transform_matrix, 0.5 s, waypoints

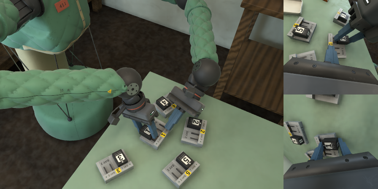R 725 -390 28, 37 -5 -93, -92 14 -37, 48. L 784 -348 45, -24 -73 -64, -95 31 0, 0. Camera 897 -807 795, -26 56 -78, 90 44 1
right matrix: -0.148 -0.918 0.369 0.725 -0.989 0.138 -0.053 -0.390 -0.003 -0.372 -0.928 0.028; gripper: 0.048
left matrix: -0.195 -0.951 -0.238 0.784 -0.608 0.308 -0.732 -0.348 0.770 0.001 -0.639 0.045; gripper: 0.000

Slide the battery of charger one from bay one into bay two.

right matrix: -0.149 -0.918 0.367 0.724 -0.989 0.139 -0.053 -0.389 -0.002 -0.371 -0.929 0.027; gripper: 0.066
left matrix: -0.196 -0.951 -0.237 0.784 -0.610 0.308 -0.730 -0.348 0.767 0.001 -0.641 0.046
